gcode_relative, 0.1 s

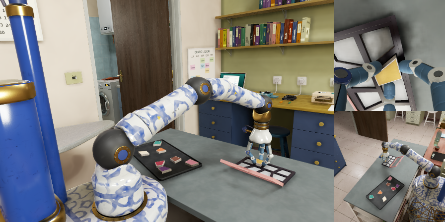R 666 -162 28, 0 0 -100, 65 -76 0, 30, tips 0 -21 147, 21 12 147, -21 12 146. Base. Camera -246 -517 506, 69 68 -25, 69 -72 -6

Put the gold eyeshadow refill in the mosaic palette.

G91 G1 X0.0 Y0.0 Z0.0 A0.0 B0.0 C-0.2 S32.2
